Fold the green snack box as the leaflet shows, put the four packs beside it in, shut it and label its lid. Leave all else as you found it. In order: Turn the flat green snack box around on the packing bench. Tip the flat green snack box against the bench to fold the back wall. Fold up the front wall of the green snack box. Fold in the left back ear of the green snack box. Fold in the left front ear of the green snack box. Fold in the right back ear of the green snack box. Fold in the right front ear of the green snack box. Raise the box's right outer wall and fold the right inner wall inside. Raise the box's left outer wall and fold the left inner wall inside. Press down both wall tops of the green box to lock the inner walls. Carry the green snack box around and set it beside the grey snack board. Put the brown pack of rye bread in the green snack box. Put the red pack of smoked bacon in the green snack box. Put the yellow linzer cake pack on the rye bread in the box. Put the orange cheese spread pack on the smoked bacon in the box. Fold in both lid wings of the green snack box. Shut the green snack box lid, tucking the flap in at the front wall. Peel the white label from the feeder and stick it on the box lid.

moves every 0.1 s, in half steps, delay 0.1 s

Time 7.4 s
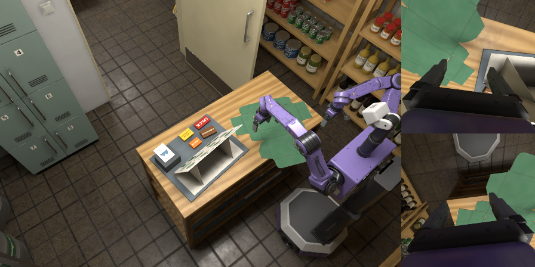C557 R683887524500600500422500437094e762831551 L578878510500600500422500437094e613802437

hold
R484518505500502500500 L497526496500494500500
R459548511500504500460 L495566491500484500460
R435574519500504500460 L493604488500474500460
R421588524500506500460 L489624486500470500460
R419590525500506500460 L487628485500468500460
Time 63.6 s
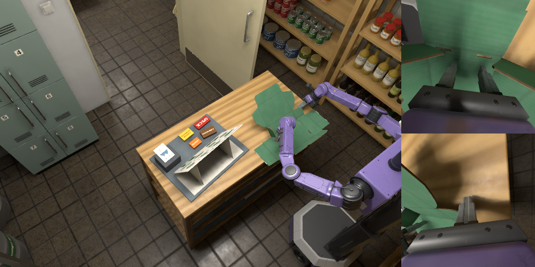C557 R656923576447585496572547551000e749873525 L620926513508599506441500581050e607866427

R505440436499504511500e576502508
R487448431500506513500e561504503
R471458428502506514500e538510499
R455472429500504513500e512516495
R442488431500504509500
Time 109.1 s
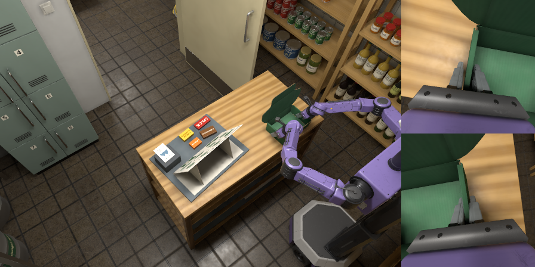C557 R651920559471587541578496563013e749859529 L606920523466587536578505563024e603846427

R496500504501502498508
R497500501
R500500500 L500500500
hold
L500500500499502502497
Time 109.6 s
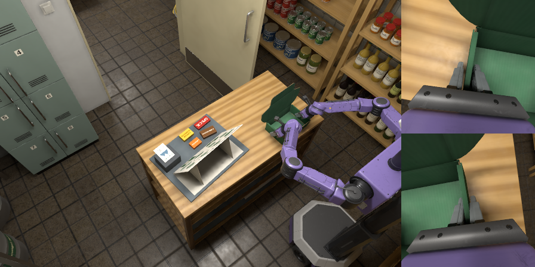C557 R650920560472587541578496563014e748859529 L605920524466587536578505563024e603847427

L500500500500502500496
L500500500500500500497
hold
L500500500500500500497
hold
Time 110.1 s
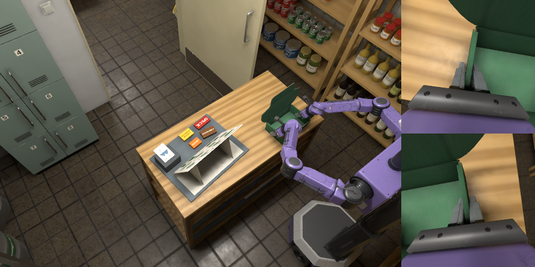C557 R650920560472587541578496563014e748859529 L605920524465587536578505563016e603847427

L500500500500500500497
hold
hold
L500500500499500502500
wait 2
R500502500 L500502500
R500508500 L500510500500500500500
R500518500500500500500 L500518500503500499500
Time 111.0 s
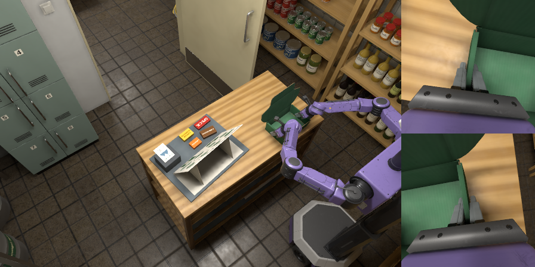C557 R650920560472587541578496563014e748859529 L605920524466587536578505562014e603847427

R500524500 L500526500
R500532500e503522495 L500534500
R500538500 L500536500
R500540500501502498508 L498538499
R499546502 L498542499
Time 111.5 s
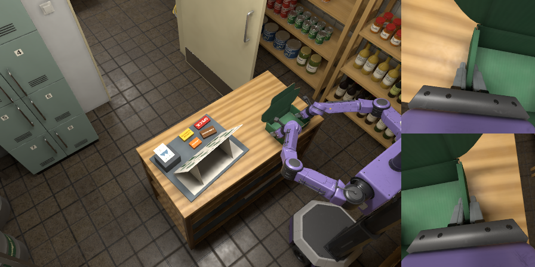C557 R650922560471587540578498563014e748861528 L605922524467586538578502562015e603848427

R499546502 L497546501
R498544504504500500500
L496542503
hold
hold
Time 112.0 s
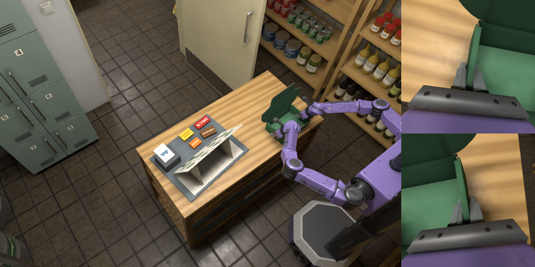C557 R651923559472588538578498562015e747861528 L606923524469588536578502563015e604849428

hold
hold
hold
hold
R497538505510500503512 L494536504505500509512
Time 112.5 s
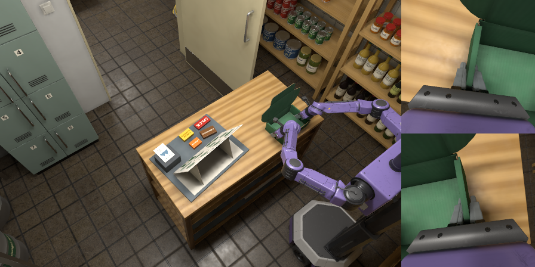C557 R651923559472588538578498562014e747861528 L606923523470589535578502562014e604849428

hold
hold
hold
hold
R494534513513500502500 L487536509503498513500
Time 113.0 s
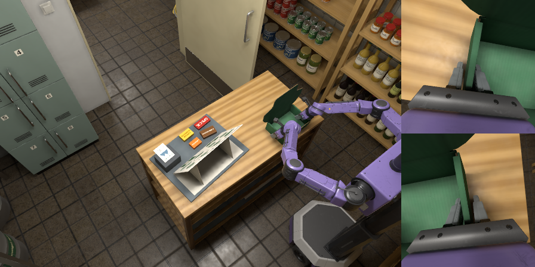C557 R651924558473589537578498563026e747861528 L607924523470589535579502562026e604849428

R496534513514500498500 L488534507501498516500
R496534513518502495500 L486534506499498520500
R497534514519502494500 L486534506499500520500
L488534507
hold
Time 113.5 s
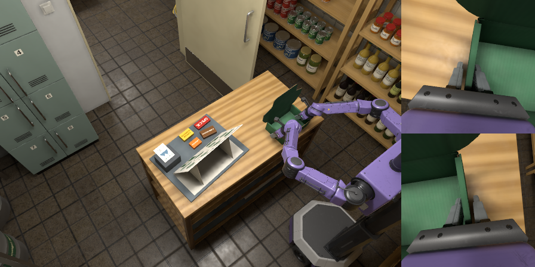C557 R652924559477588541577491563026e745860528 L606924523466589531579509561026e605848430

hold
L491530509
R495534511513502502500 L494516508507496504500
R495534511513502500500 L497496505507496495516
R496534512514502498500 L500478504508496488500
R499534511517504497500 L503462504509496487500
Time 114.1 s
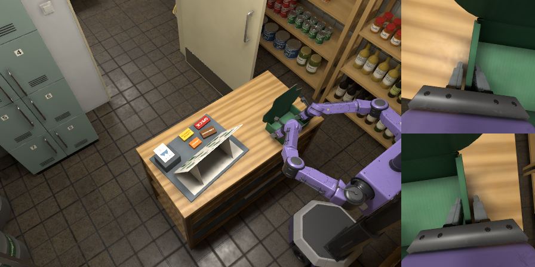C557 R652924559478588541576489564026e745860528 L606923523467589531579507561028e605848429

L501464503507498490500
R499532506
hold
hold
hold
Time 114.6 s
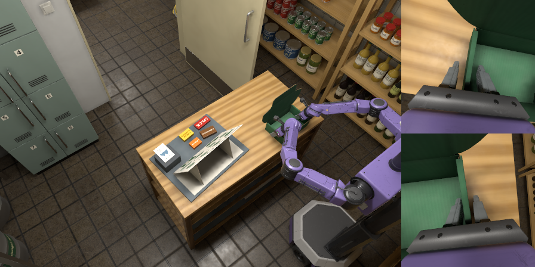C557 R652924560481588543576485563026e744859528 L607917522473590534578500562042e602846426

hold
hold
L496506504
L493508505
L492510507
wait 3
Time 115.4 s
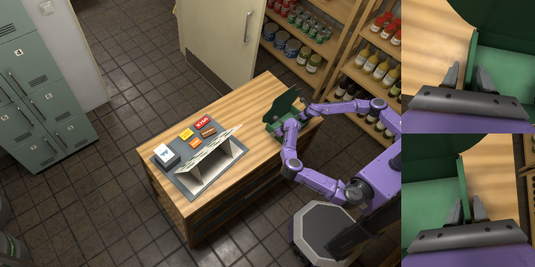C557 R652924560481588543576485563026e744859528 L606918523472590535578500562042e602846426

R494512504500504509500
R492488503490504515516
R492460498487504518500 L492504507
R499430493487502518500 L494502508500498500495
R515402478489500513500 L496498507
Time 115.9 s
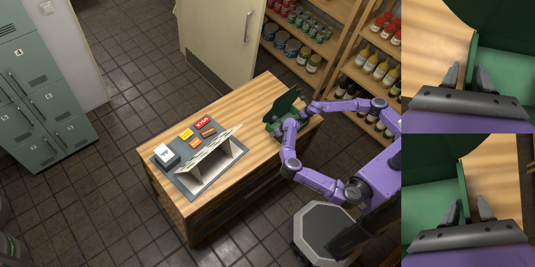C557 R651921560476590537577494563042e746859528 L605919524473590534578500562042e602846426

R533388469
R555390478 L500500500
R578400496
R595412516 L500502500500500500495
R604416529500502500500e597468503
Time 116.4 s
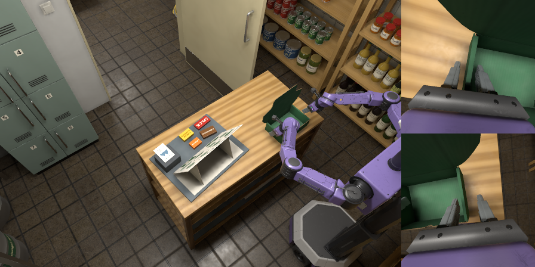C557 R663897557472590534577500563042e762847532 L605919524472590534578500563033e603846427

R604416538502502501500 L502500501500500500495
R600412542505502503528 L500496500
R589406546510500507500 L503480499500500500495
R581402549512502508500 L509458500500502500500
R577398551514502512500 L533446505500506500495
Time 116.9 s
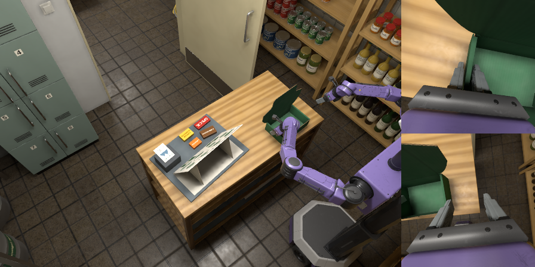C557 R681880564470587538578500563070e778843531 L605917524472590534578500563023e603846427

R576396553514502512500 L559446511500510500500
R575396552516502512500 L579450517500514500495
R575396552516502512500 L589454519500514500500
R572396553516504512500 L591458518500516500496
R572396553516504512500 L593458519500516500500
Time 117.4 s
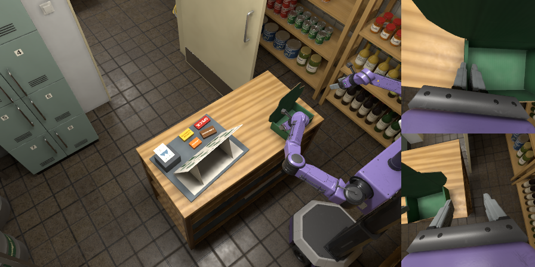C557 R698856576462579549579500561070e796837525 L620905527475590537583500556008e605839430

R572396553516502512500 L591458518500516500497
R573398551516502512500 L593458519498516499500
R574396554516502512500 L592458516498516499500e529486532
R573396551516502512500 L594458517500516500500
R572396553516502512500 L591458518500516500500
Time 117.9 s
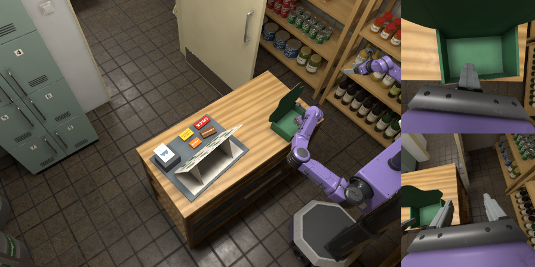C557 R714834587456569558580500560070e803835520 L640896531480590539589500545000e611835437

R573396551516504512500 L591458518500516500500
R572396553516504512500 L591458518500516500500
R569400550514504512500 L591458518500516500500
R549430535512502508500e496498503 L594458517501516498500
Re496500503 L588460516501514498500
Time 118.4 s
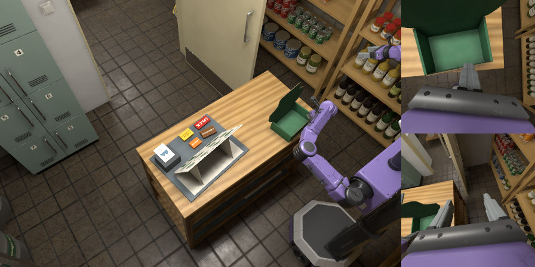C557 R727815597453559565581501559070e805833519 L657888534484590541593501536000e618831442

R506488505 L561472512500510500500
L532486507500506500500
R498498499
L501500498
hold
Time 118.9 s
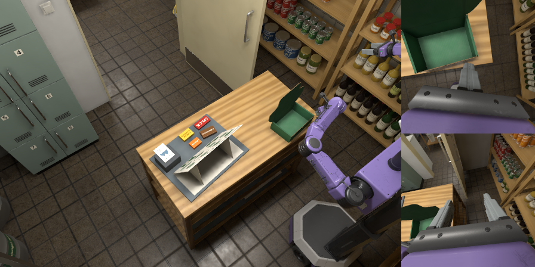C557 R729812598452557566581500558070e805833519 L667884536486590542595500531000e624829447

hold
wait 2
L501498498
L502494496
hold
hold
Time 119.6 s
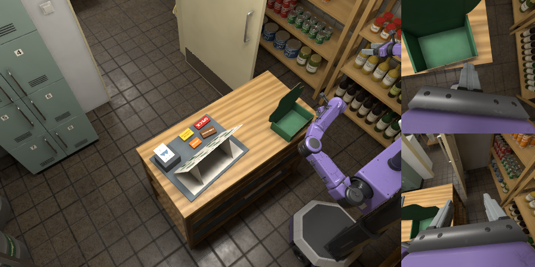C557 R729812598452557566581500558070e805833519 L668883536487590542595500530000e624828446

hold
L494502499500498500500
L461510488500490500500
L426522475500480500538
L397530465500472500500
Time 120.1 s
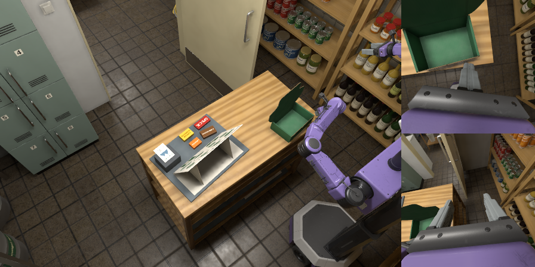C557 R729812599452557566581500558070e805833519 L665884535485590541594500533002e623828446

L388532460500468500500
L386532460500468500500
L386532460500468500500
L385532461500468500500
L385534461500468500500
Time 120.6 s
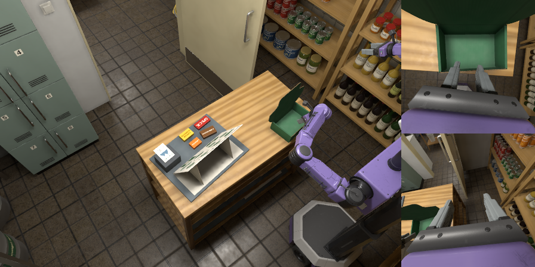C557 R729812598452557566581500558070e805833519 L641890527477590537585500553038e612830436

L392540467500470500500
L401548474499474502500
L426558488497482501500
L449566504
L468574515
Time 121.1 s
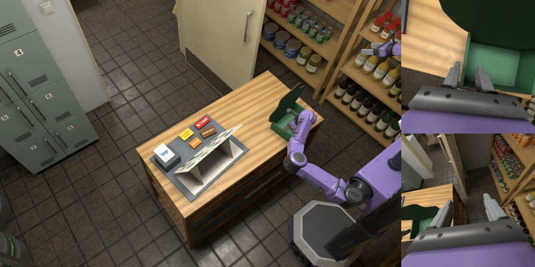C557 R729812598452557567581500558070e805833519 L620902522470590531573500568038e605836429

L476576522
L479578521
L481572520
L487552513
hold
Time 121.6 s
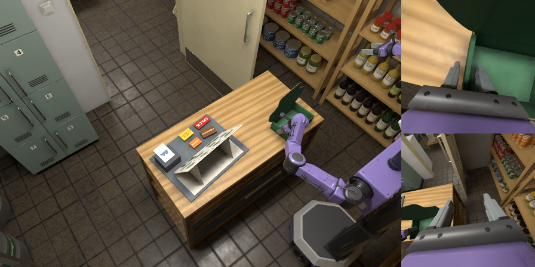C557 R729812598452557567581500558070e805833519 L615917526470590531573501569038e607845433

hold
L500500500
hold
L500500500502500501493
hold
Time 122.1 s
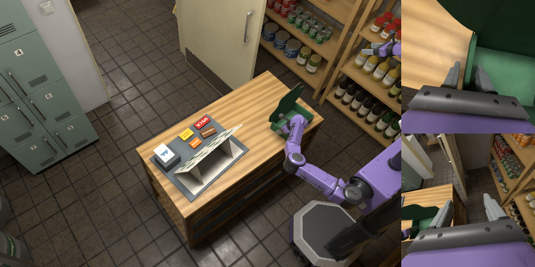C557 R729812598452557567581500558070e805833519 L615918527470590531573501569038e607845433

L500500500500500500493
hold
L500500500500500500493
hold
L500500500500500500493
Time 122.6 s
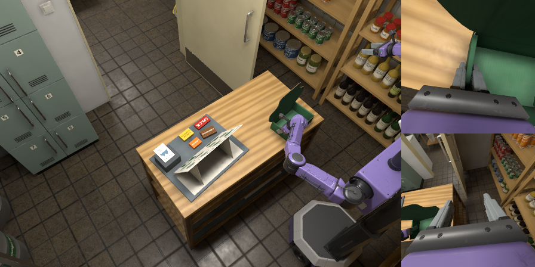C557 R729812598452557566581500558070e805833519 L615918527470590532573500569017e607845433

hold
L501500498500500500495
hold
L500500500500500500495
hold
L500500500
hold
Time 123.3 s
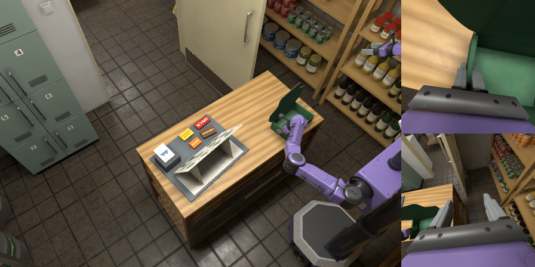C557 R729812598452557567581500558070e805833519 L615918527470590532573500569013e607845433

hold
L500478500
L504458500
L522440504500506500500
L543438508501510498500
L565442512501516498500
L581446513501520498500
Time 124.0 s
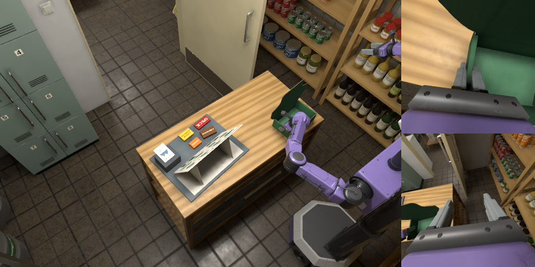C557 R729812598452557567581500558070e805833519 L619909528471590533575500566013e608840433

L589448515500522500500
L592450516500524500500
L594450517500522500500
L594452517501522498500
L592450516501522498500
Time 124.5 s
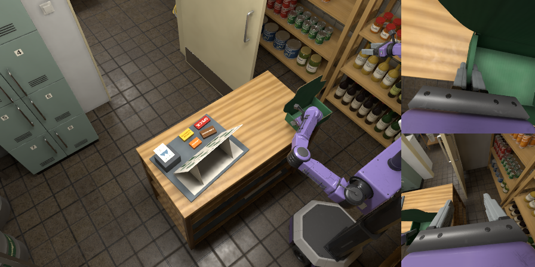C557 R729812598452557567581500558070e805833519 L638898531476590537585501553013e613834438

L592450516501524498500
L593450515500524500500
L593450515500524500500
L593452515501522498500
L586454516501522498500
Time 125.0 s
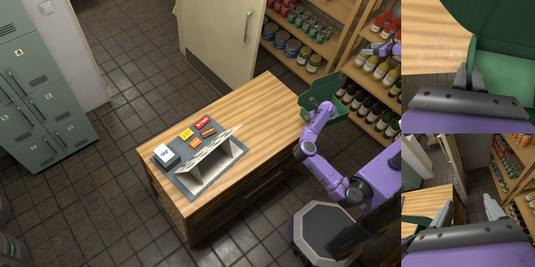C557 R729812598452557567581500558070e805833519 L658888534483590540593501538013e621829444

L562466510501516498500
L533482505
hold
hold
hold
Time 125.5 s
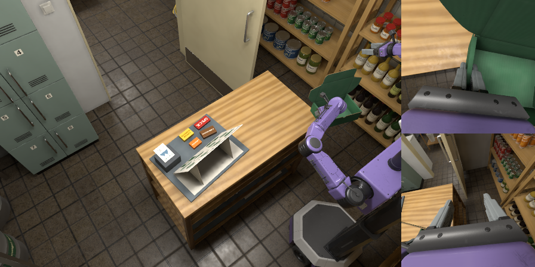C557 R729812598452557566581500558070e805833519 L668883536487590541595500530013e624827446

hold
R500496500e500496500 L500494500e497502501
R500482500e500482500 L500480500e497488501
R498464499e500464500 L498464499e497470501
R499450497e500450500 L498452499e498454499
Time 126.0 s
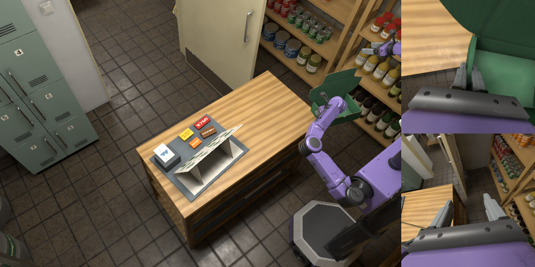C557 R729811599452557566581500558070e805832519 L668881536487590541595500530013e624827446

R499450497e500450500 L499450497e498452499
R501460498e500460500 L501460498e500462500
hold
hold
hold
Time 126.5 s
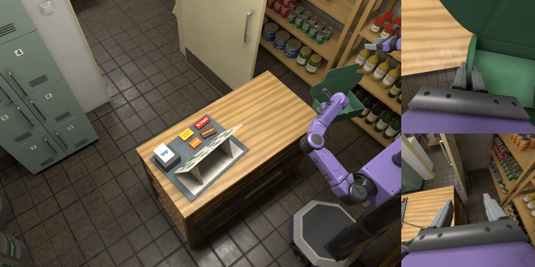C557 R729802598452557567581500558070e805823519 L668873535487590541595500530013e624819446

hold
hold
hold
B500500501
B500500505
B501500512
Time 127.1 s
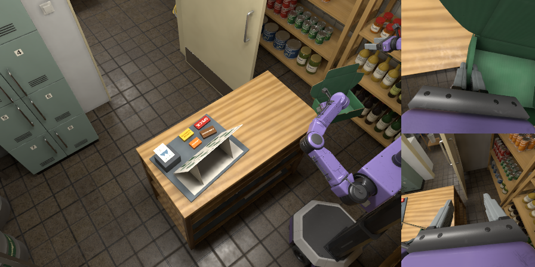C557 R729802598452557566581500559070e804823519 L667873535487590541595500530013e624819446

B502500521
R495500497 L496500500 B502500528
B502500535
L496500498 B502500542
R498498499 B503500549
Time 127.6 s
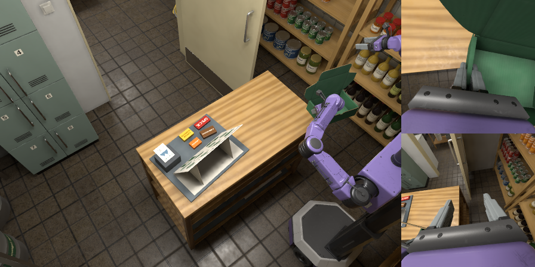C557 R713803599447557562576500565070e796823526 L657873531484590540593500537013e621819439

R498498499 B504500554
B504500560
L496500498 B504500565
R496500498 B504500570
R497498496 B505500574
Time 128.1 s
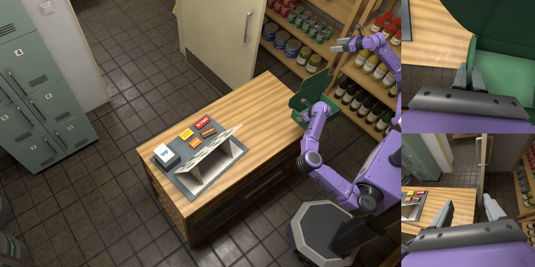C557 R673803594435557550561500579070e769823539 L632873516476590536583500556013e616819418

B505500578
B506500581
B506500584
B506500586
R500498496 B505500587
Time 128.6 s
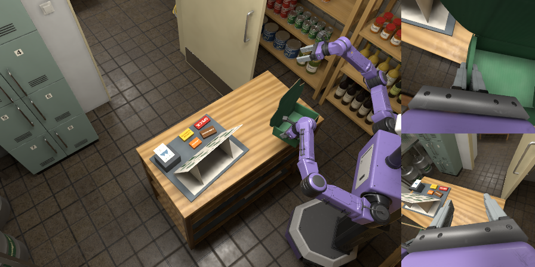C557 R616803571423557527534500594070e719823549 L601873484466590527562500579013e617819382

B506500588
B506500588
L501498498 B506500587
R500500500 B505500585
B506500582
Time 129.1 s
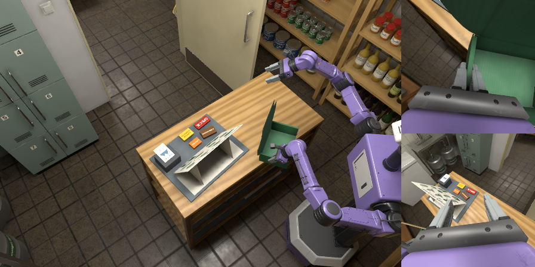C557 R569803530418557502502500600070e674823542 L582873444459590515534500594013e629819352

B506500580
B505500577
B505500573
B505500567
R504498502 B504500562
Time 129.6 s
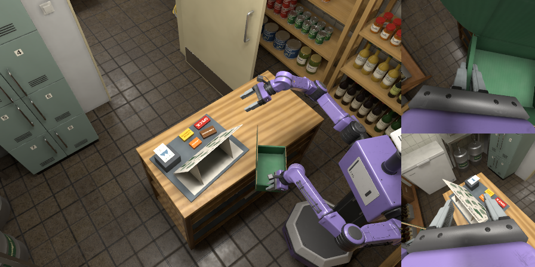C557 R541803488420557481477500597070e644823529 L576873408457590504509500600013e643819334

B504500557
L501498503 B504500550
L501498503 B503500544
R501500503 B502500537
B502500530
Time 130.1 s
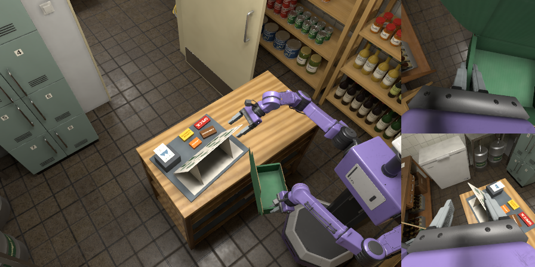C557 R528803449426557465457500590070e618823509 L579873378457590494487500599013e661819319

B502500522
L501498503 B501500515
R500500504 L500500504 B501500508
B502500502
B506500500
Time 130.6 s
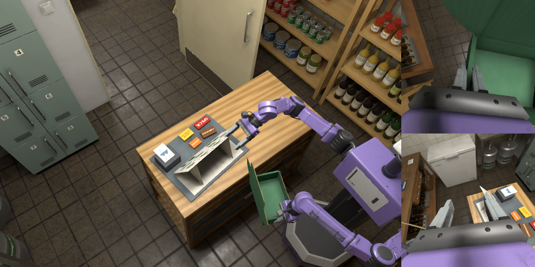C557 R525802438428557460451500587070e613823504 L581873370457590492481500598013e664819316

B511500500
B517500501
B523500503
B529500504
B535500505
